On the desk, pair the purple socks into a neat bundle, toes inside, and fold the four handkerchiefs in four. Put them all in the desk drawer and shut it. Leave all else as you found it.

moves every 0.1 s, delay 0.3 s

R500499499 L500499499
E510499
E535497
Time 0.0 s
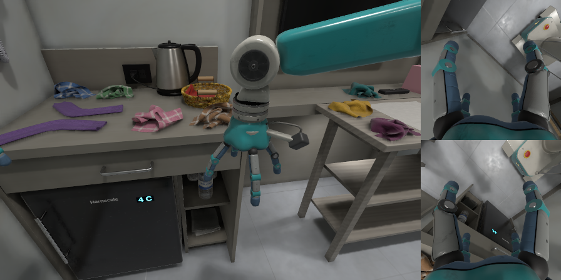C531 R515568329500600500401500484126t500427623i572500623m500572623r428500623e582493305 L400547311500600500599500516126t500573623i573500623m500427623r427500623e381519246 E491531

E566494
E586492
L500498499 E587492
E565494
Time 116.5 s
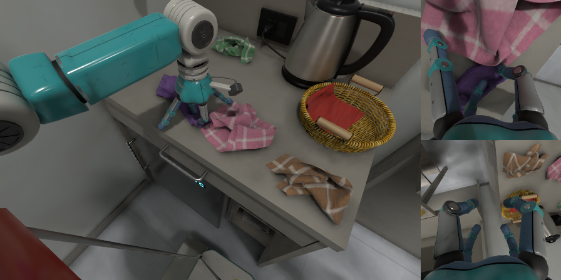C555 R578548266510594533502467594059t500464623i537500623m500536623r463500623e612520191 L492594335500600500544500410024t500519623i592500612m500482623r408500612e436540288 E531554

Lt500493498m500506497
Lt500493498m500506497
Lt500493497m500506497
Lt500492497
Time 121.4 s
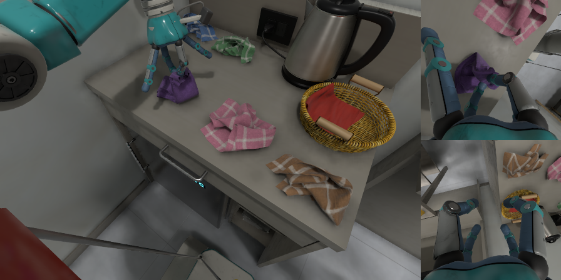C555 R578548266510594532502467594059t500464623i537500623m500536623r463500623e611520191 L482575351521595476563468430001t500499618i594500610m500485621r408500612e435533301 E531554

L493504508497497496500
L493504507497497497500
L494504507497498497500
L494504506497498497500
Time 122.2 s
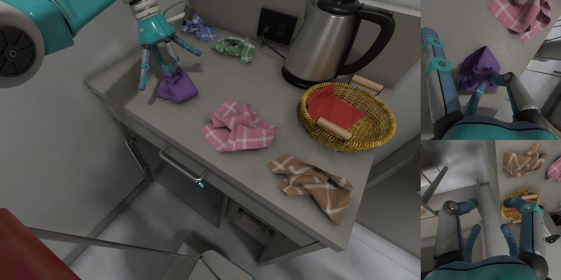C555 R578548266510594532502467594059t500464623i537500623m500536623r463500623e611520191 L477579358533589469565455439001t500499618i594500610m500485621r408500612e434530306 E531554

L495507504498499497500
L496506503498499498500
L497506502499499499500
L497504502499499499500
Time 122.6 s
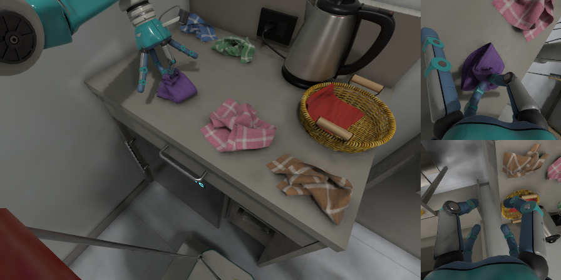C555 R578548266510594532502467594059t500464623i537500623m500536623r463500623e611520191 L475583360537587467564450442001t500499618i594500610m500485621r408500612e434527309 E531554

L498501501
hold
L500499499
hold
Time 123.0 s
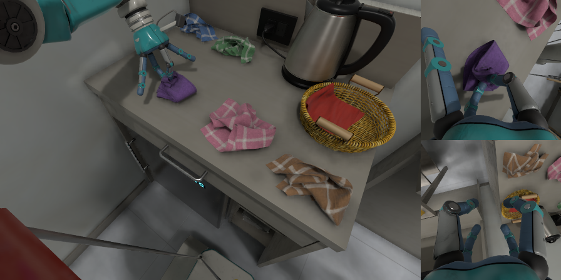C555 R578548266510594532502467594059t500464623i537500623m500536623r463500623e611520191 L474586362540585465564447444001t500499618i594500610m500485621r408500612e435525311 E531554

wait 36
L499499501
L498500502
L496500502500499500500
L496500502
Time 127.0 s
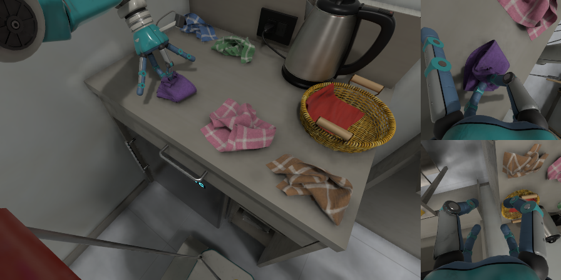C555 R578548266510594532502467594059t500464623i537500623m500536623r463500623e611520191 L474586362540585465564447444001t500499618i594500610m500485621r407500612e435525312 E531554

L496500503500499500500
L496500504500498500500
L496500503
L498500502
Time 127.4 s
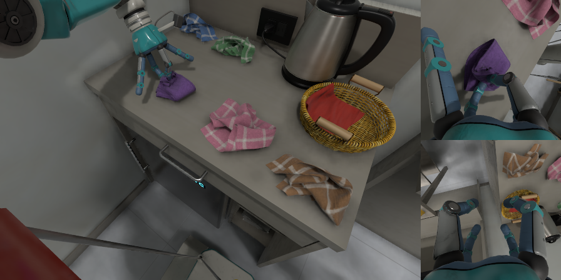C555 R578548266510594532502467594059t500464623i537500623m500536623r463500623e611520191 L472587363540585465564447445001t500499618i594500610m500485621r407500611e435524313 E531554

Lm500506497
L499499499
hold
hold
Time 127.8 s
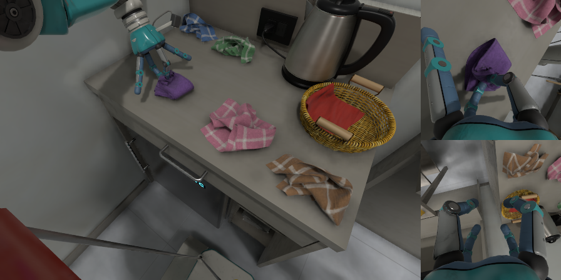C555 R578548266510594532502467594059t500464623i537500623m500536623r463500623e611520191 L471587364541585466565447446001t500499618i594500610m500485621r407500611e435523314 E531554

Lt500510503i502500498m500500502r497500497
Lt500522506
Lt500524506m500500502
Lt500512503i503500498
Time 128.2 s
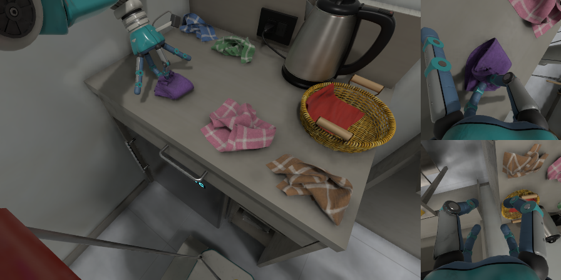C555 R578548266510594532502467594059t500464623i537500623m500536623r463500623e611520191 L471587364541585466565447446001t500499618i594500610m500484621r407500611e435523314 E531554

Lt500501500
Lt500495499i502500498
hold
hold
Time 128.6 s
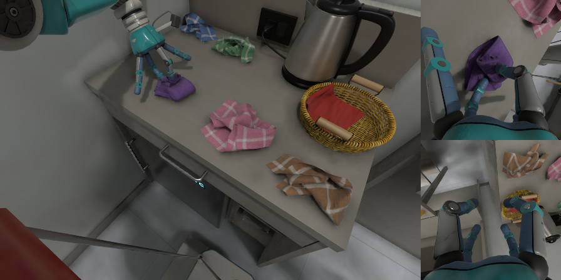C555 R578548266510594532502467594059t500464623i537500623m500536623r463500623e611520191 L471587364541585466565447446023t500520624i595500609m500484624r407500611e435523314 E531554

hold
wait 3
L498496502
L495494504
L493492505
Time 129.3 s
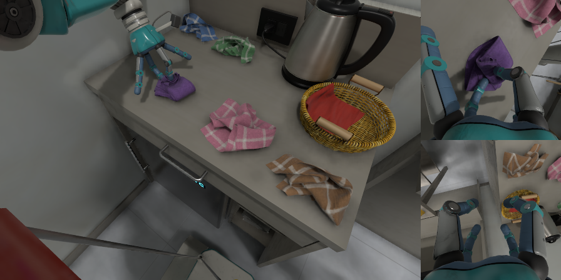C555 R578548266510594532502467594059t500464623i537500623m500536623r463500623e611520191 L471587364541585466565447446018t500516623i596500608m500484624r407500611e435523314 E531554

L492490505
L494489504502500501500
L497488501503500503500
L500488498505500506500
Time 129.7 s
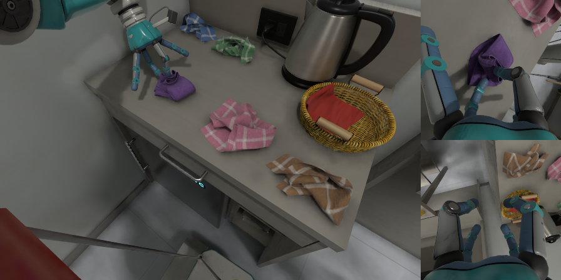C555 R578548266510594532502467594059t500464623i537500623m500536623r463500623e611520191 L469585366541585466565447446018t500516623i596500608m500484624r407500611e434522315 E531554

L503487497507500509500
L504487494509499511500
L506486493509499511500
L508487491508500510500
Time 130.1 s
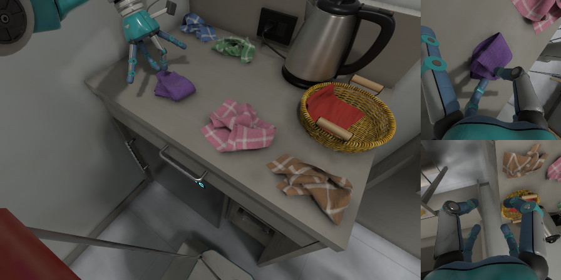C555 R578548266510594532502467594059t500464623i537500623m500536623r463500623e611520191 L468580367535589471569455443018t500516623i596500608m500484624r407500611e432524313 E531554

L509489491508500509500
L508491491506500507500
L506493493504500505500
L503496496
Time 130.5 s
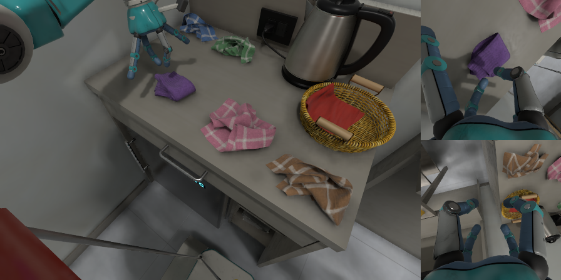C555 R578548266510594532502467594059t500464623i537500623m500536623r463500623e612520191 L470575364520597484575475439018t500516623i596500608m500484624r407500611e431529307 E531554

hold
hold
hold
hold
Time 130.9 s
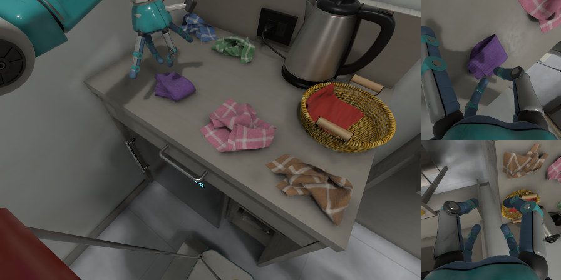C555 R578548266510594532502467594059t500464623i537500623m500536623r463500623e611520191 L472573362514598489576483438018t500516623i596500608m500484624r407500611e431531304 E531554

hold
L499499500
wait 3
L500502499501500501500t500508500m500492499
L501506499502500502500
L502509499503500503500m500493500
L502512499503500504500
L503514498504500505500
